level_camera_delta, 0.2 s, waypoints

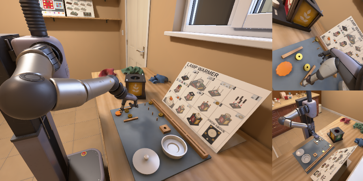R -24 392 535, 0 100 0, 86 0 51, 59, tips 13 -10 104, 13 88 104, 5 37 62, -8 33 55. Base. Camera 458, 1 47 88, 100 -2 0

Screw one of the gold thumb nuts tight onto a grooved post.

R500500500500500500490t499509501i499492501m500500499r500500500 B500500500
